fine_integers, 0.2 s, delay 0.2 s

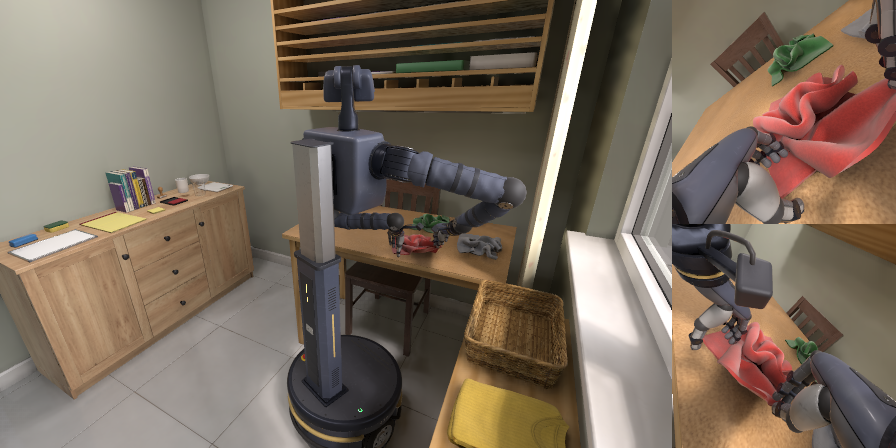R 437 -145 112, 14 26 -96, 45 84 29, 0, tips 15 36 125, 21 50 125, 4 50 127, -13 47 122, -28 49 109. L 350 -3 56, 3 2 -100, -80 -60 -4, 58, tips 15 -10 124, 21 -83 126, 4 -83 125, -13 -82 121, -27 -85 110. Base. Camera -761 -918 788, 58 72 -39, 77 -64 -3
43653,-14496,11230,7416,29451,4406,0,1470,3550,12470,2119,4959,12536,395,4988,12684,-1274,4652,12196,-2753,4868,10939,35018,-321,5585,-27814,13846,-326,5752,1516,-1038,12431,2057,-8302,12578,379,-8278,12541,-1267,-8245,12148,-2739,-8479,10965,0,0,0

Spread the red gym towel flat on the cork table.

43666,-14475,11258,7418,29454,4405,0,1864,6855,10915,1893,3137,11634,499,3799,12049,-1274,4646,12196,-2704,4898,10930,35411,-3,5387,-27822,13863,-292,3051,1508,-2150,12442,2056,-6877,12593,376,-6879,12555,-1269,-6832,12152,-2749,-7357,10957,2,0,1
